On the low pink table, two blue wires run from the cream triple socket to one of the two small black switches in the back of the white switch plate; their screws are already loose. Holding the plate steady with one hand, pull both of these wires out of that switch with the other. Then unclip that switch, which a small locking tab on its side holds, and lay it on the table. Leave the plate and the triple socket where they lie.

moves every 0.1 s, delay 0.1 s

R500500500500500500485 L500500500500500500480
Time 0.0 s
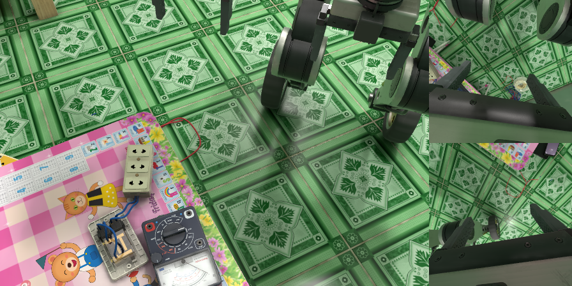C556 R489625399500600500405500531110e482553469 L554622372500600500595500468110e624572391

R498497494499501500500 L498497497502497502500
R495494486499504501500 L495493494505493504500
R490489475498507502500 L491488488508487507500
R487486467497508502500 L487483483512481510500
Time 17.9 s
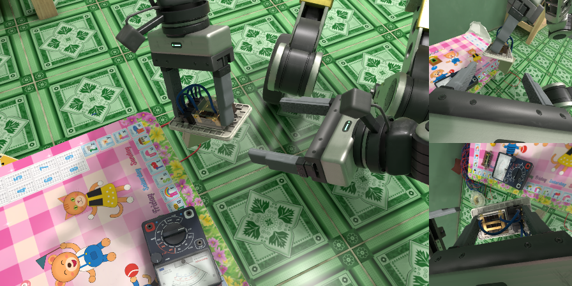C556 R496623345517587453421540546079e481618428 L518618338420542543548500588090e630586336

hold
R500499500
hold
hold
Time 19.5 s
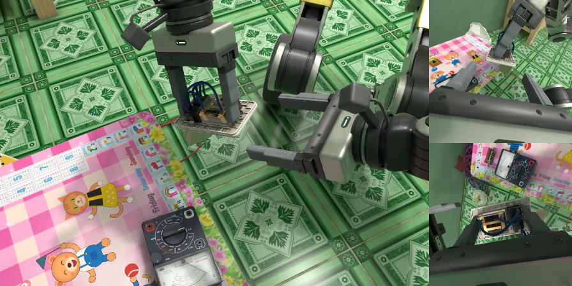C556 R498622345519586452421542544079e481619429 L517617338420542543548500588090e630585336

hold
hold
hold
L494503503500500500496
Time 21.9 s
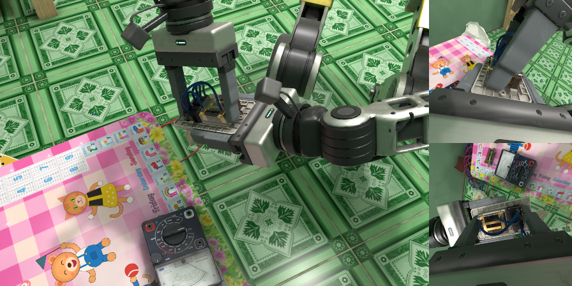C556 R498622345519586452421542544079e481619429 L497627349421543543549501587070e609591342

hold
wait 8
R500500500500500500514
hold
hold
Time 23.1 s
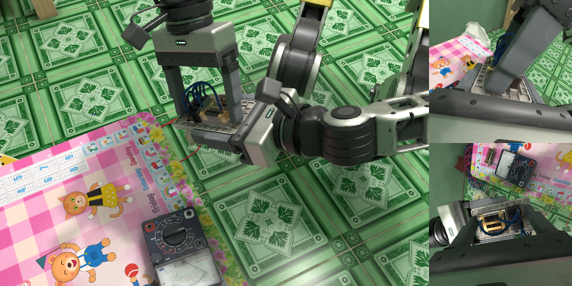C556 R498622345519586452420542543093e481619429 L497628349421543543548502587070e610591342

hold
R500498501 L500499500
R498492505e490492503
R496484509e480484506
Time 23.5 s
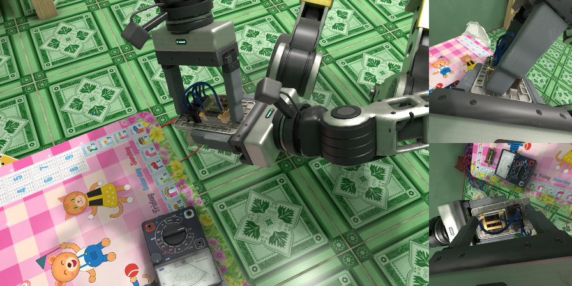C556 R498622346519586452421542544093e481619429 L497628349421543543548502588070e610591342

R494474514e473476509
R492471519503498498460e469469509
R486479521511494493460e469464506
R482490520517491490460e474465502
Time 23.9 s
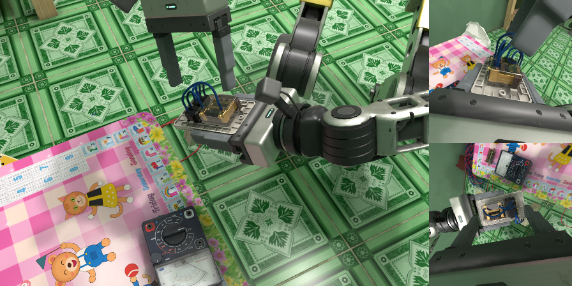C556 R495612351520586453420542543088e470610432 L497627349421543543548502588070e610591342

R483497515516491490482e481471500
R489501510512493493500e488480499
R495502504506496496500
hold
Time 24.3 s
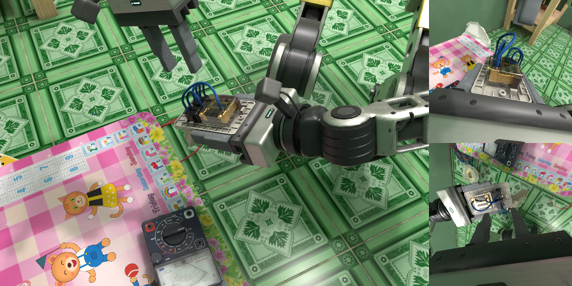C556 R488610358536591478420542543039e461597432 L497628349421543543548502588070e610591342

R500500500
hold
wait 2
R502505499e499499502
R504511497e499498503
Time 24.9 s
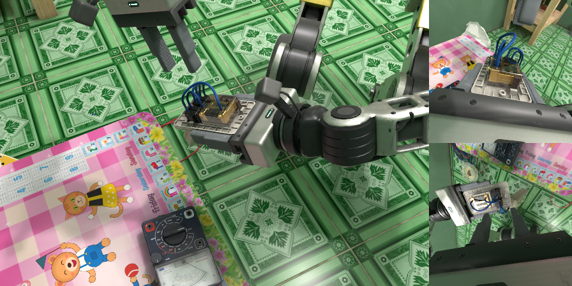C556 R488610358537590478420543543039e461597432 L497628349421543543548502588070e609591342

R507518495e499499503
R508522494e501502502
R507520495501500499500e503506500
R506514496501500499482
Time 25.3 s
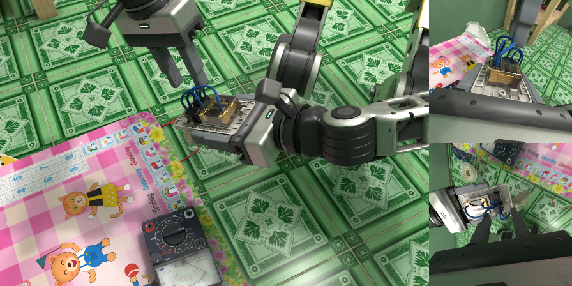C556 R491618356537590479420543543039e461597433 L497628349421543543548501588070e610591342

R505511497500500500500
R504509498
hold
hold
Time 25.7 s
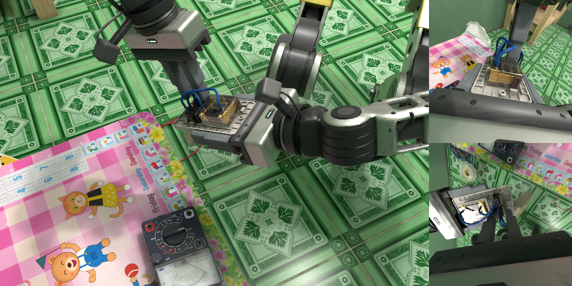C556 R493622355537590479421543543021e462599433 L497628349421543543548501588070e610591342

hold
R500501500500500500479
hold
hold
hold
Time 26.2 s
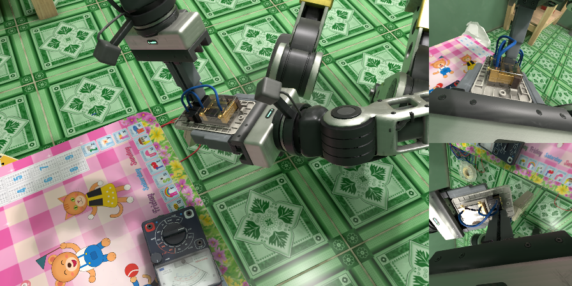C556 R493623355537590479421543543003e462599433 L497628349421543543548502588070e610591342

hold
hold
hold
hold
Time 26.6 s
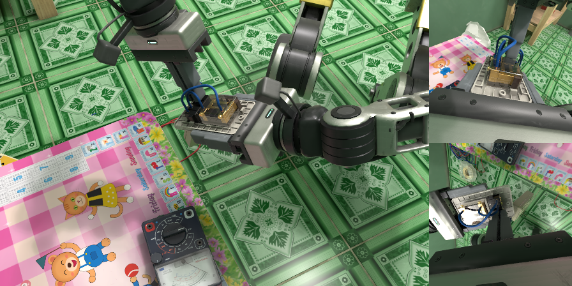C556 R493623355537590479421543543003e462599433 L497628349421543543548502588070e610591342

hold
hold
R499498500
R499496501
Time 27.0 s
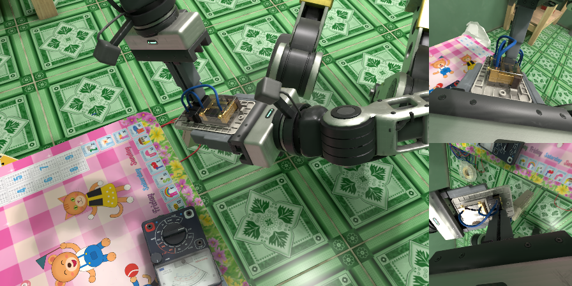C556 R493623355537590479421543543003e462599433 L497628349421543543548502588070e610591342

R498495501
R497493501
R497492501
R497492502
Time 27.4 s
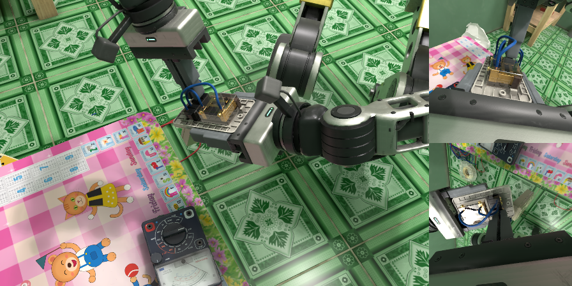C556 R492621355537590479421543543003e462599433 L496627349420542543548501588070e609591342

R497492501
R498495501
R499498501
hold
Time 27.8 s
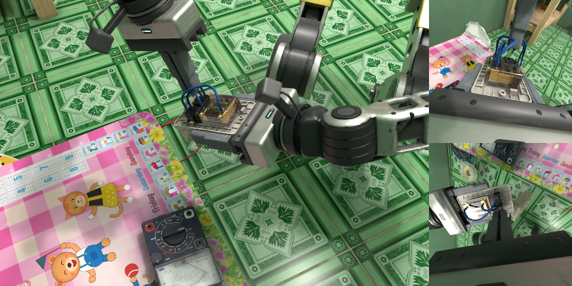C556 R491619355537590479421543543003e461597433 L497628349421543543548501588070e610591342

hold
hold
hold
R500499504
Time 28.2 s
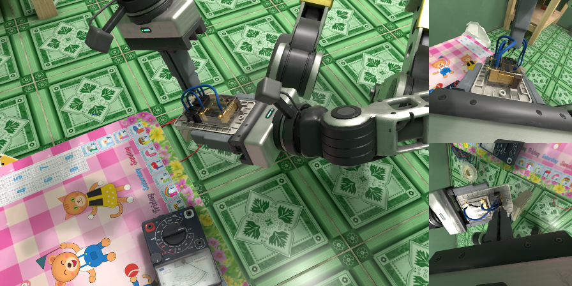C556 R491618356537590479421543543003e461597433 L497628349421543543548501588070e610591342

R501498508
R501496514501501501500 L504501498
R499496517502502501500 L508504496
R489500506505506504500 L512507493
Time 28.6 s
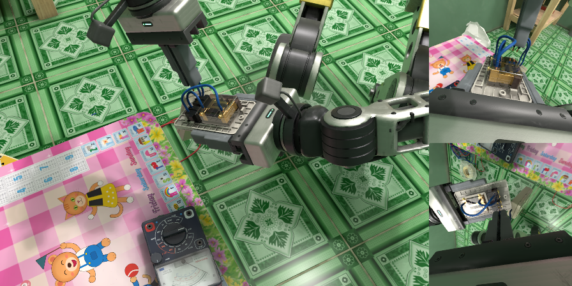C556 R491618359537591479421542544003e460596436 L497628349421543543548501587070e610591341

R477505491507511507500 L516509491
R471507482508513508500 L523513488
R470508479508513508500e500494475 L528515485
R471509479508513508500e499490475 L532517483
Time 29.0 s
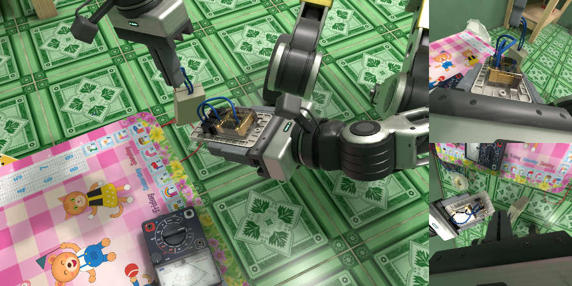C556 R483619357526595483424531558003e460595433 L504632345421543543548501588070e616594341

R470508480508513509500 L533518483
R470508480508513509500 L532518483
R472508480508512508500e503488473 L530517484e519505501
R475506482507511507500e502486477 L525514487
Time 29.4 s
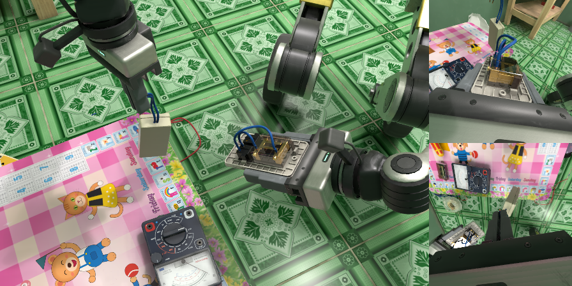C556 R471623348512599491434514574003e461592421 L518639338420543543548502588070e626598342

R478504485506509507500 L519510490
R485504490504507505500 L513508493
R490503493502504503500 L509506495
R495501497501502502500 L505502497
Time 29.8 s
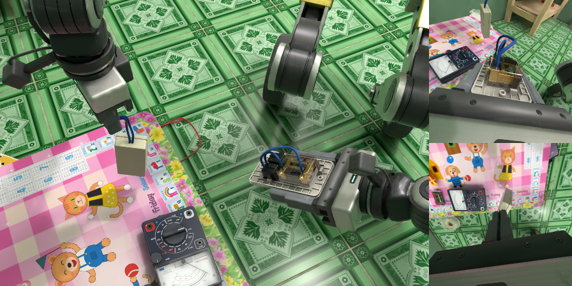C556 R462625341502600499445501583003e463587412 L527644334421543543548501588070e632599342

R499500499
hold
hold
hold
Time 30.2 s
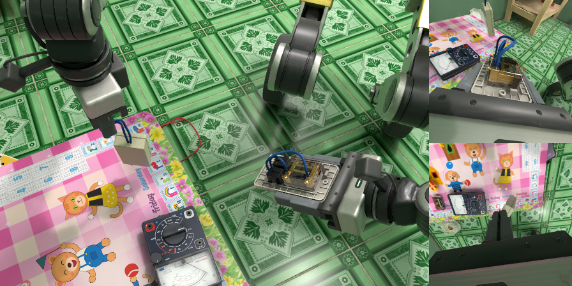C556 R460626340500600500446500584003e463587411 L529645333421543543548501588070e632599342

hold
hold
hold
hold
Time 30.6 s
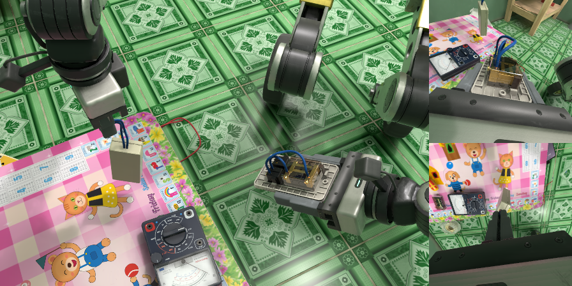C556 R460626340500600500446500584003e463587411 L529645333421543543548501588070e632599342

hold
hold
hold
hold
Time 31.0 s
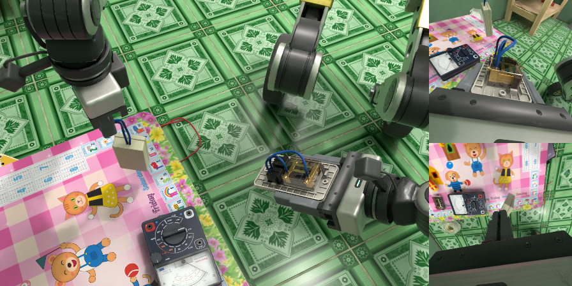C556 R460626340500600500446500584003e463587411 L529645333421543543548501588070e632599342

hold
hold
hold
hold
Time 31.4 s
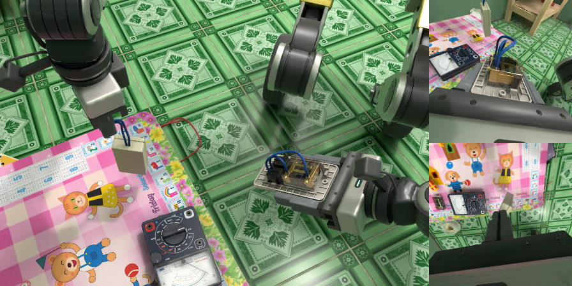C556 R460626340500600500446500584003e463587411 L529645333421543543548501588070e632599342

hold
hold
hold
hold
